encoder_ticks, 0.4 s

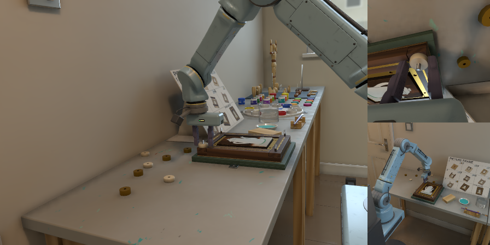R joints 7 37 -11 99 -4 52 55, 570 -128 56, 0 0 -100, 100 -1 0, 34. Torso joints 397. Base. Camera 203 691 304, 44 -87 -20, -90 -43 -7
2123,2466,1924,3176,1997,2643,2671,34,397,0,0,2048

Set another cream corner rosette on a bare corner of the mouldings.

2122,2460,1922,3173,1992,2656,2669,34,397,0,0,2048
